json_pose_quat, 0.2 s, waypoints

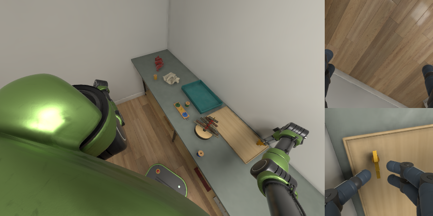R 699 -467 95, -9 6 -99, -83 54 10, 23, tips 0 -20 146, 12 20 146, -12 20 147. L 283 730 93, 0 0 -100, -100 0 0, 126, tips 0 75 145, 12 -74 147, -12 -74 147. Base. Camera 95 39 876, 48 30 -83, 53 -85 0
{"right": {"position": [0.699, -0.467, 0.095], "rotation": [0.024, 0.475, -0.878, -0.046], "gripper": 0.023, "thumb": [0.000, -0.020, 0.146], "index": [0.012, 0.020, 0.146], "middle": [-0.012, 0.020, 0.147]}, "left": {"position": [0.283, 0.730, 0.093], "rotation": [0.001, 0.707, -0.707, 0.000], "gripper": 0.126, "thumb": [0.000, 0.075, 0.145], "index": [0.012, -0.074, 0.147], "middle": [-0.012, -0.074, 0.147]}, "base": [0.000, 0.000, 0.000]}

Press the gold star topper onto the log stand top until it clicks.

{"right": {"position": [0.699, -0.466, 0.086], "rotation": [0.025, 0.471, -0.880, -0.046]}}
